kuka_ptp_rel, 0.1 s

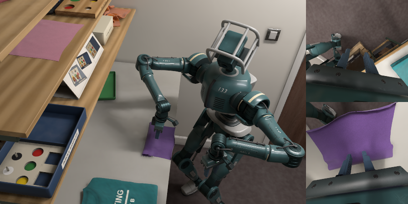R joints 101 28 -110 111 -91 76 -53, 407 -87 917, 8 -6 -100, 70 71 1, 30. L joints 106 71 -101 120 96 -90 -50, 381 303 992, 1 -1 -100, 99 -15 1, 40. Torso joints 389. Base. Camera 1125 856 2166, -44 -62 -65, -83 56 3

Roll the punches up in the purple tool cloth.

R: PTP_REL {A1 -0.02, A2 0.04, A3 -0.01, A4 -0.06, A5 -0.01, A6 -0.01, A7 -0.10}
